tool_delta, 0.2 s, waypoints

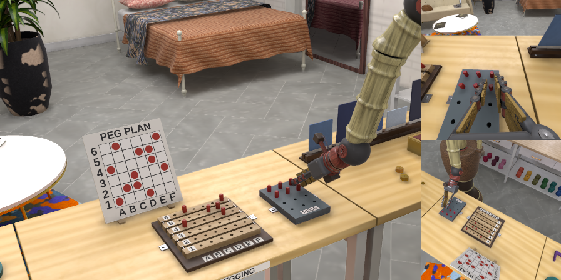R 234 792 1408, -41 66 64, 84 0 54, 18. Camera 851, -2 41 91, 100 5 0

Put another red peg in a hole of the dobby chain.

R495500504500500500500
